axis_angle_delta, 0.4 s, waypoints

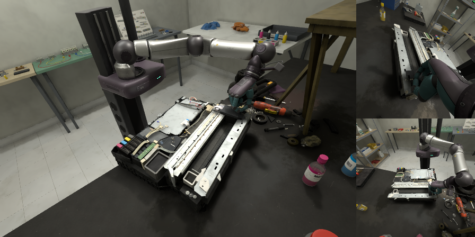R 613 82 123, 19 -15 -97, -51 -86 4, 0, tips 17 38 105, 19 52 107, 6 44 69, -10 40 62, -22 40 56. Base. Camera 804 -498 583, -53 57 -63, 78 61 -11

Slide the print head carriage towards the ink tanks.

position: -0.4 0.0 0.2; thumb: 0.0 0.1 0.0; index: 0.0 -0.1 0.0; middle: 0.0 0.0 0.0; ring: 0.0 0.0 0.0; little: 0.1 0.0 0.0
base: 0.0 0.0 0.0
